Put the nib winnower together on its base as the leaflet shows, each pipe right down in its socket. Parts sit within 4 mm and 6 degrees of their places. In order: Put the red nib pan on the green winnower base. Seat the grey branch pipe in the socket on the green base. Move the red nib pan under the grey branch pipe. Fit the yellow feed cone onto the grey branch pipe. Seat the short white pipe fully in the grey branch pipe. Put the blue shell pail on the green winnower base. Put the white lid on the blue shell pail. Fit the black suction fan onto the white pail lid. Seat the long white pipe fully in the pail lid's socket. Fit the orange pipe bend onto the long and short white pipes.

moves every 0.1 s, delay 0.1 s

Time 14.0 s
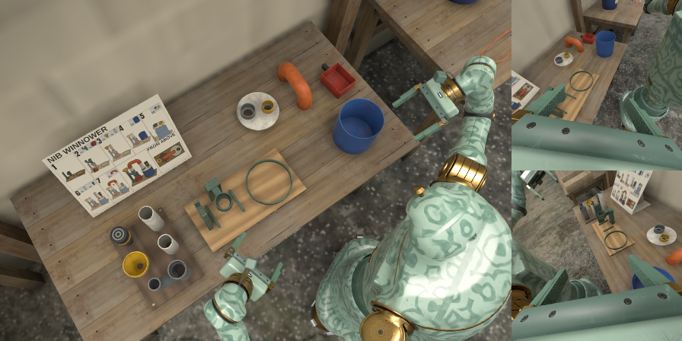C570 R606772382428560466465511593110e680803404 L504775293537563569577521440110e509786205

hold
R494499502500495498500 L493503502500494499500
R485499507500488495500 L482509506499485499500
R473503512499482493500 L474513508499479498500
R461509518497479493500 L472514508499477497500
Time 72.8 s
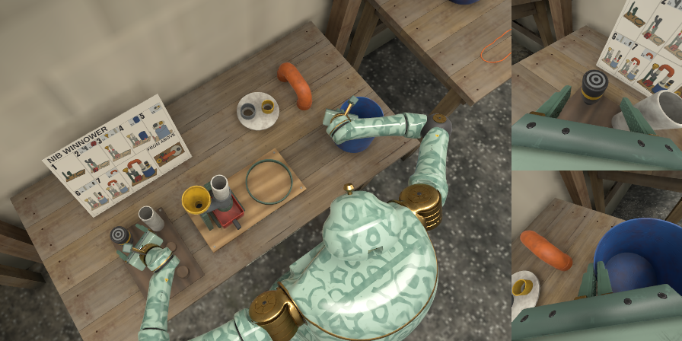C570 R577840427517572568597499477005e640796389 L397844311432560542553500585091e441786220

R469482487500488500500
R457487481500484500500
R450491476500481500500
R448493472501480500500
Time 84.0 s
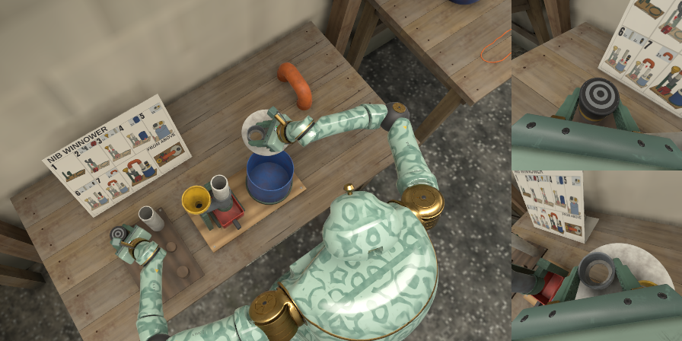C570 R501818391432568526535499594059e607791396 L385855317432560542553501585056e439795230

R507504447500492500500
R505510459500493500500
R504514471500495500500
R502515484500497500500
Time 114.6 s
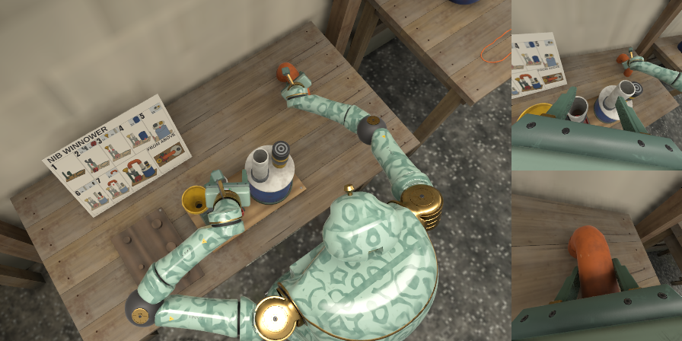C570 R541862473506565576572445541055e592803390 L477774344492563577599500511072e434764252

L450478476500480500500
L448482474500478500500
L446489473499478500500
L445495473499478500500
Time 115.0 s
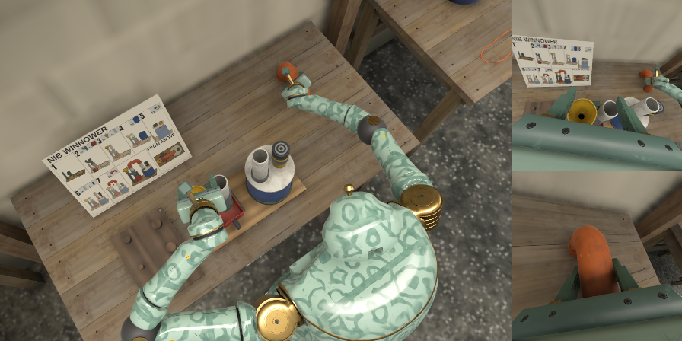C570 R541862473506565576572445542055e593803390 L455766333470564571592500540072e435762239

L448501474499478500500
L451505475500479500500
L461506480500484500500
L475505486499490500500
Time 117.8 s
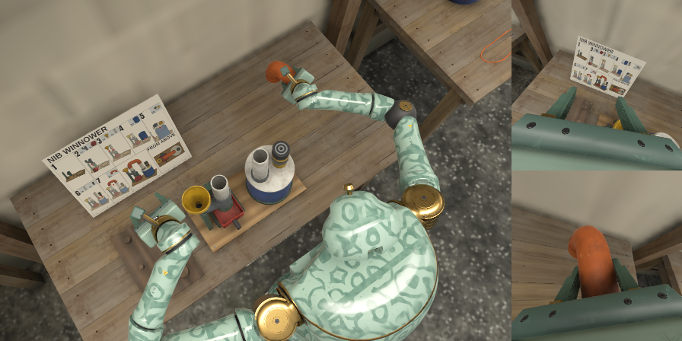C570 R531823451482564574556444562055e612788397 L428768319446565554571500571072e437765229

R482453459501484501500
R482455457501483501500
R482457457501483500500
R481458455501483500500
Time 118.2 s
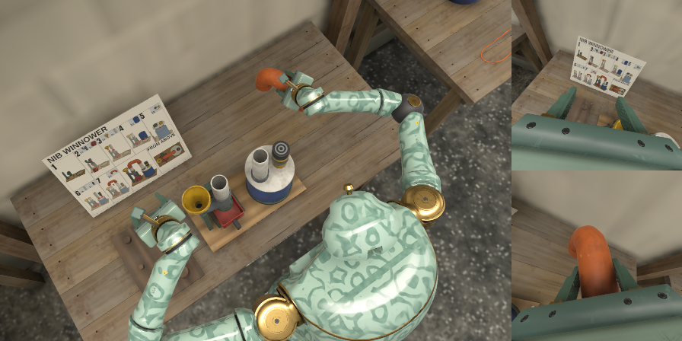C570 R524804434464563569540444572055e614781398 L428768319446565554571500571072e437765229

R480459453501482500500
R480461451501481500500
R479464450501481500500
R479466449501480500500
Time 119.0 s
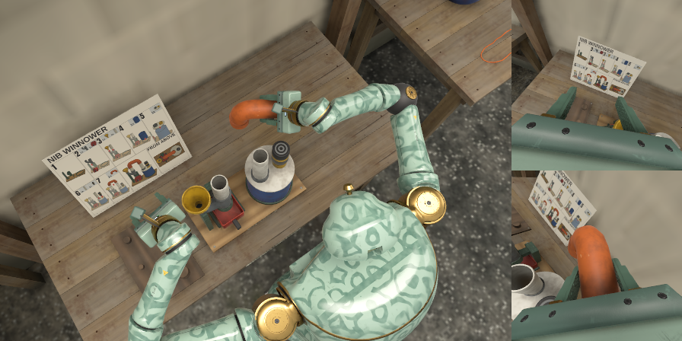C570 R505774393433562540496442582055e603766398 L428768319446565554571500571072e437765229

R477482443501478501500
R478487443501478501500
R479492446500479501500
R483500456500484501500
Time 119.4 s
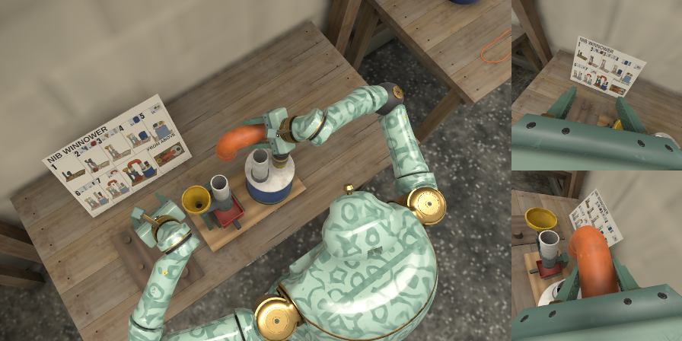C570 R493766366423561515467441574055e588762394 L428768319446565554571500571072e437765229

R488507469500489500500
R494511483500493500500
R497512492
R499509497500499501500
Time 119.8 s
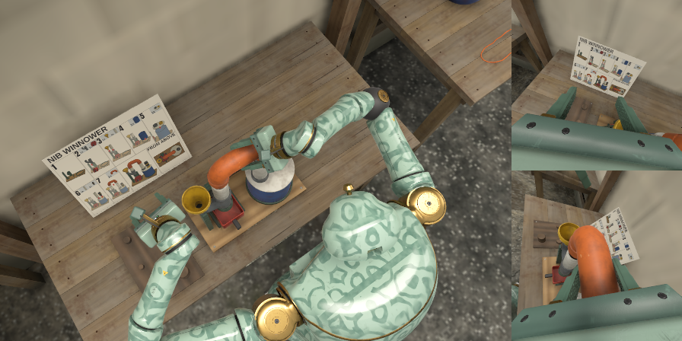C570 R488769354421561503457441568055e583766393 L428768319446565554571500571072e437765229

R500505499
hold
hold
hold
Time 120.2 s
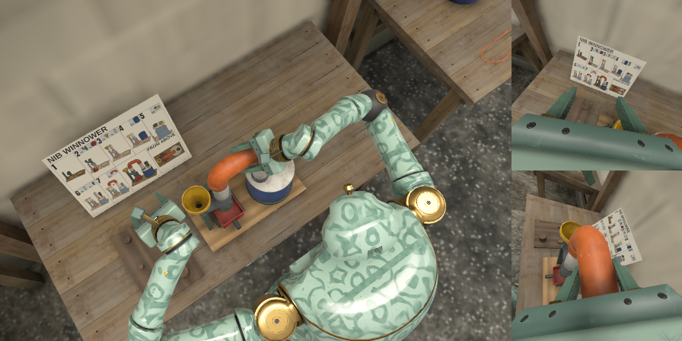C570 R488772354421561503457441568055e583767393 L428768319446565554571500571072e437765229

R501500501500500499500
R501501503499500498500
R500502504498500497500
R500503503
R500504500499501499500
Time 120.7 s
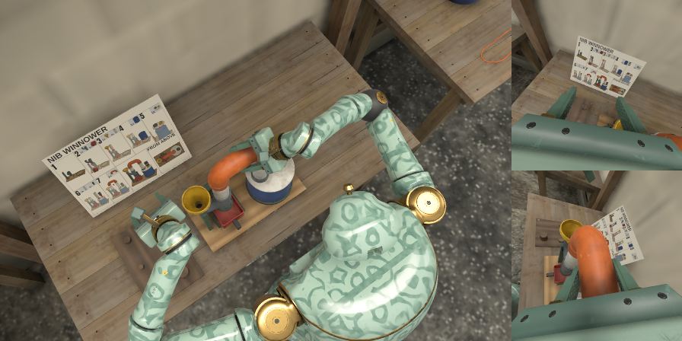C570 R488773355423563502455443569055e583767393 L428768319446565554571500571072e437765229

R500505500
R501505500500500500500
R501505500
R500504499
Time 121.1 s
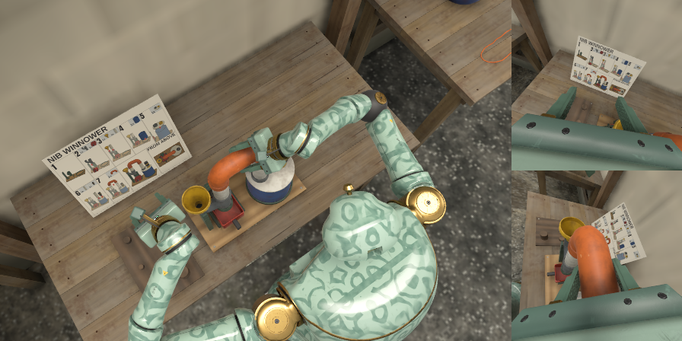C570 R488775355423564502455444570055e583769393 L428768319446565554571500571072e437765229

R500505499
R500507500
R500499500
hold
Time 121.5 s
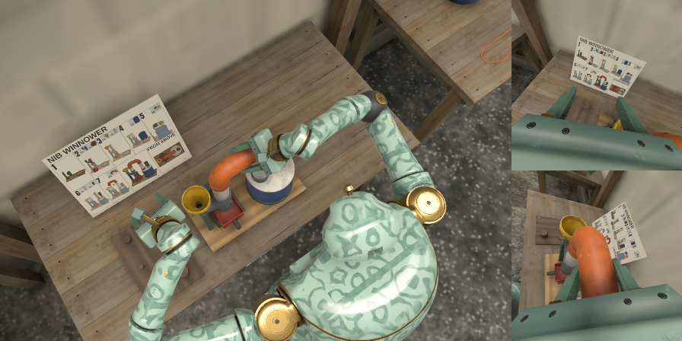C570 R488776355423564502455444569055e583769393 L428768319446564554571500571072e437765229

hold
hold
hold
hold
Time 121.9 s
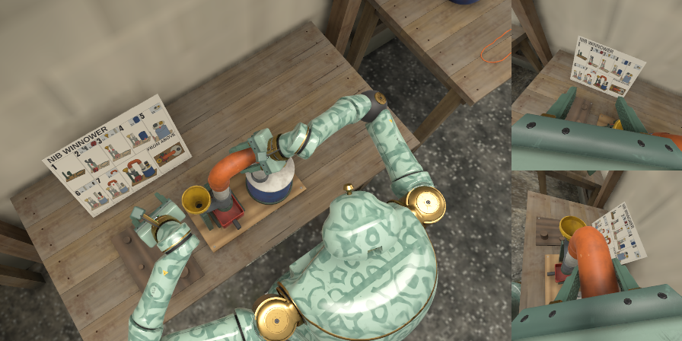C570 R488776355423564502455444570055e583769393 L428768319446565554571500571072e437765229

R501496500
R501493500
R501493499499499502500
R501495499
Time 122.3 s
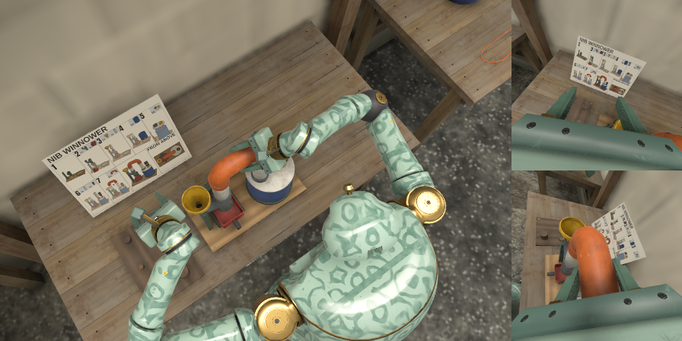C570 R488774355423564501455444570055e583768393 L428768319446565554571500571072e437765229

R502497500499499502500
hold
R501499499
hold
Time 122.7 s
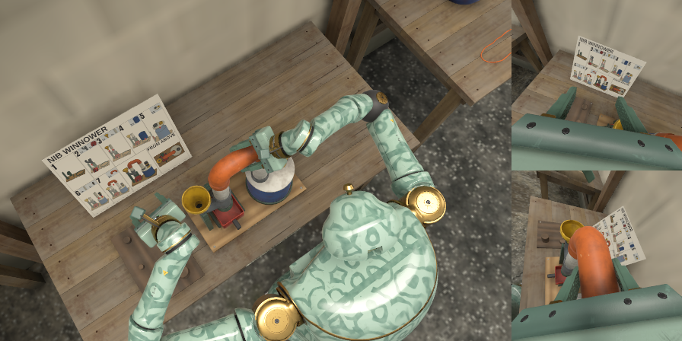C570 R488773355421562499455444570055e584769394 L428768319446565554571500571072e437765229

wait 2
R500500500
R500502500499500501500
R500504500
R501505500
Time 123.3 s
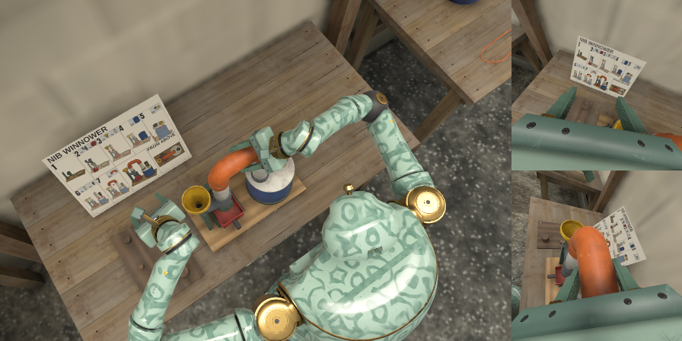C570 R488774355421561499456444570055e584770394 L428768319446565554571500571072e437765229

R501505499
R501505499
R501507499
R500499500
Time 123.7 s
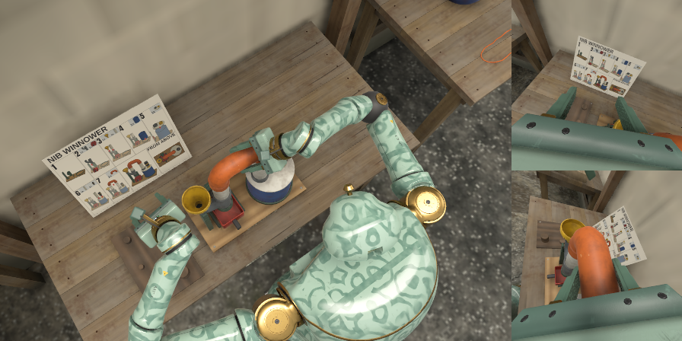C570 R488775355421561500456443570055e584771394 L428768319446564554571500571072e437765229

hold
hold
hold
hold
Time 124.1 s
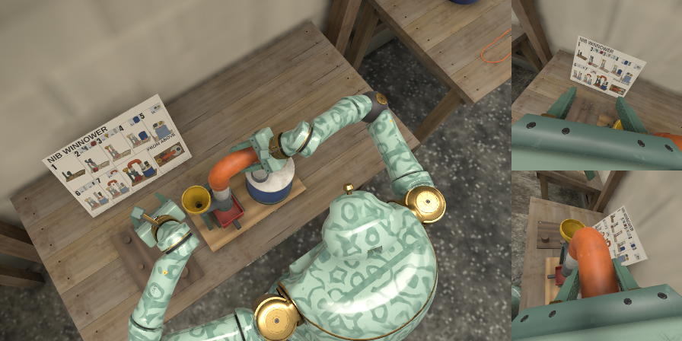C570 R488775355421561499456444570055e584771394 L428768319446565554571500571072e437765229

hold
R501497499
R501494499
R501494499500499501500
R500496499499499502500
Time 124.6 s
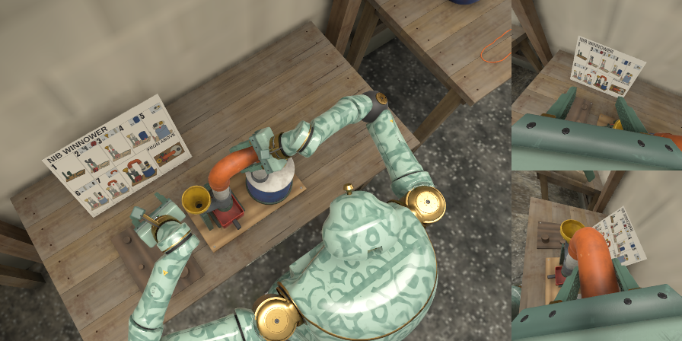C570 R488774355421561499456444570055e584770394 L428768319446565554571500571072e437765229

R500497499499499502500
hold
hold
hold
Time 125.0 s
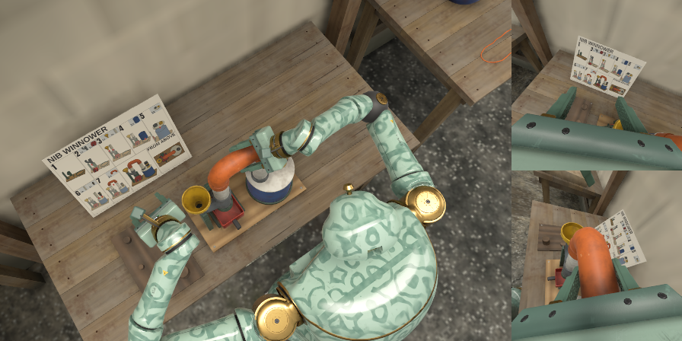C570 R488773355420560497456444570055e584771394 L428768319446565554571500571072e437765229

hold
R501500500
R500502500
R500504500
R500505499
R501505499
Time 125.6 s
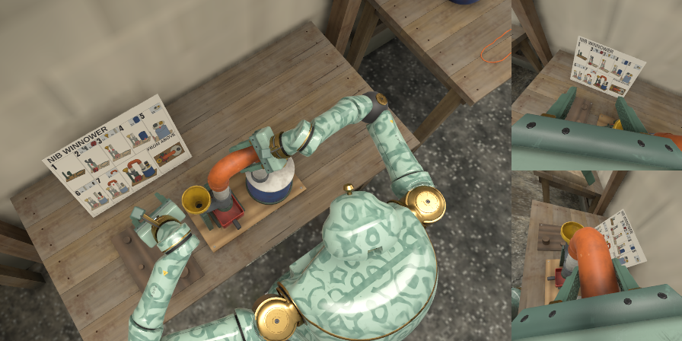C570 R487774355420560497456444570055e585772394 L428768319446565554571500571072e437765229

R501505500
R500505500
R500505500
R501505500
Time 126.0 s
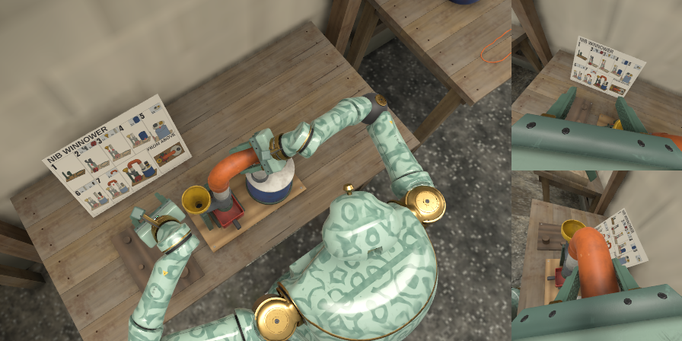C570 R487777355420560497456444570055e585774394 L428768319446565554571500571072e437765229

R501505500
R501505500
R501505500
R501505500500499500500
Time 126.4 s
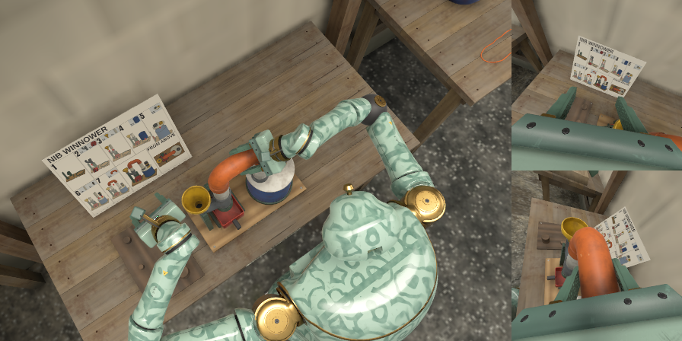C570 R487780355420560497456444570055e585776394 L428768319446565554571500571072e437765229

R501504500
R501504500
R501506500500500500500
R501507500
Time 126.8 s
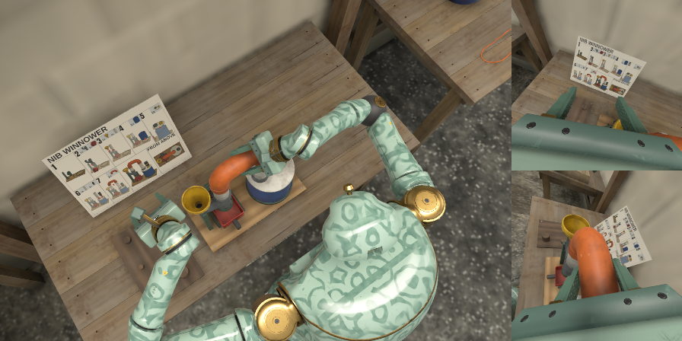C570 R487781355420560497455444569055e586777394 L428768319446564554571500571072e437765229

R501499500
hold
hold
hold
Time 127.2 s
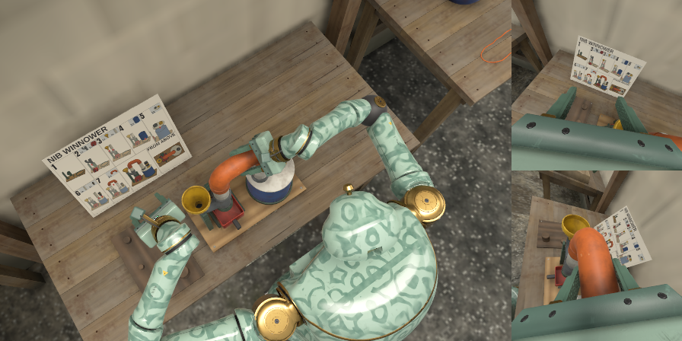C570 R487781355420560497455444570055e586777394 L428768319446565554571500571072e437765229

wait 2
R501500500
R500502499501500499500
R500504499
R500506500500500499500
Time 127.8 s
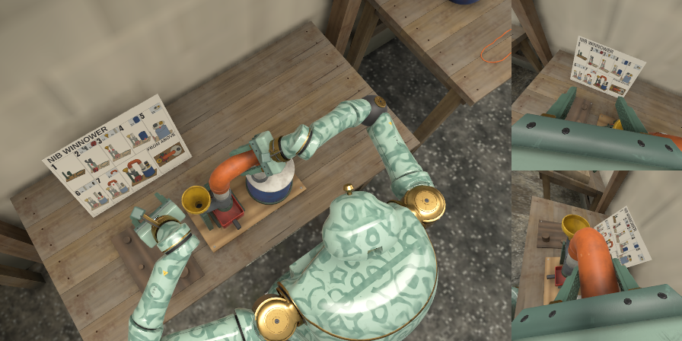C570 R487781355420560497455444569055e585777394 L428768319446564554571500571072e437765229

R501508500
R500510501
R500500501500500500500
hold
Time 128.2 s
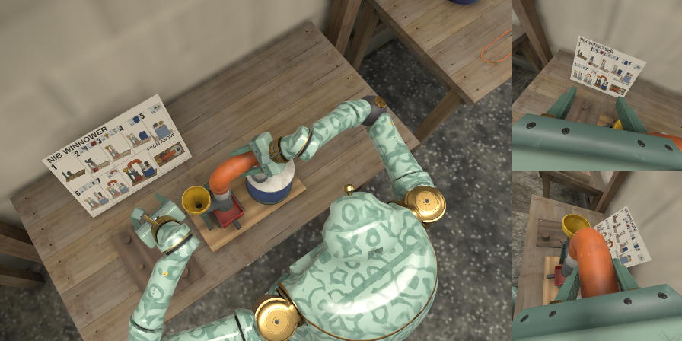C570 R487782355420560497455443569055e585777394 L428768319446564554571500571072e437765229

hold
hold
hold
hold
